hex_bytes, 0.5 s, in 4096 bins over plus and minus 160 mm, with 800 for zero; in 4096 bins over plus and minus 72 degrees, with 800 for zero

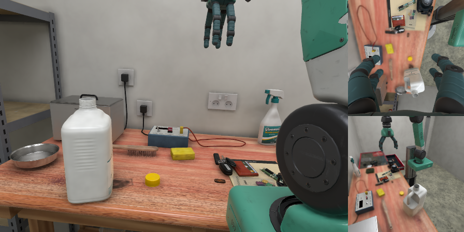R 120 -54 629, 0 100 0, 3 0 -100, 112, tips 18 -64 147, 18 64 147, -18 64 147, -18 -64 147. Camera 381, 1 26 97, 100 -4 0

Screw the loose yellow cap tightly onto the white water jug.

562885C828077FA7785C08008857FC8007127FD8007127FD8008F17FC
